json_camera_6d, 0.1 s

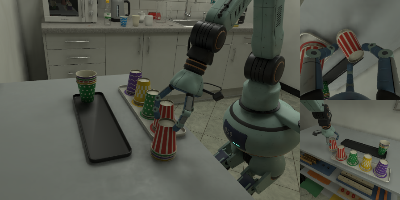R 62 59 682, -37 91 16, -66 -14 -74, 67, tips 0 -41 147, 36 21 147, -36 21 147. Base. Camera 1306, 7 -89 -44
{"arm": {"position": [0.062, 0.059, 0.682], "rotation": [0.653, 0.382, -0.653, -0.658, -0.140, -0.740], "gripper": 0.067, "thumb": [0.000, -0.041, 0.147], "index": [0.036, 0.021, 0.147], "middle": [-0.036, 0.021, 0.147]}, "base": [0.000, 0.000, 0.000]}

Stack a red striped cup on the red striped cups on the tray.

{"arm": {"position": [0.062, 0.069, 0.688], "rotation": [0.654, 0.382, -0.653, -0.657, -0.142, -0.740], "gripper": 0.059, "thumb": [0.000, -0.036, 0.147], "index": [0.031, 0.018, 0.147], "middle": [-0.032, 0.019, 0.147]}, "base": [0.000, 0.000, 0.000]}
